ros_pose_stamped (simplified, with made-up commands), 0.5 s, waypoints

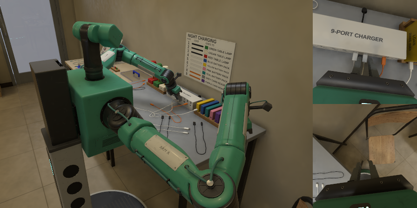R 427 -485 216, 21 -14 -97, -57 -82 0, 25. L 683 205 56, 50 -1 -87, -1 -100 0, 22. Base. Camera -223 -883 723, 49 74 -45, 83 -55 1
right_pose: {position: {x: 0.4269, y: -0.4851, z: 0.2164}, orientation: {x: 0.946, y: -0.297, z: 0.121, w: 0.036}}
right_gripper: {position: 0.0250}
left_pose: {position: {x: 0.6830, y: 0.2046, z: 0.0558}, orientation: {x: 0.966, y: -0.006, z: 0.258, w: 0.003}}
left_gripper: {position: 0.0218}
base: {forward: 0.0000, left: 0.0000, turn_left: 0.000}

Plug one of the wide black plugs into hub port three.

right_pose: {position: {x: 0.4267, y: -0.4850, z: 0.2165}, orientation: {x: 0.946, y: -0.297, z: 0.122, w: 0.037}}
left_pose: {position: {x: 0.6131, y: 0.1770, z: 0.0885}, orientation: {x: 0.957, y: 0.131, z: 0.255, w: -0.033}}
left_gripper: {position: 0.0247}
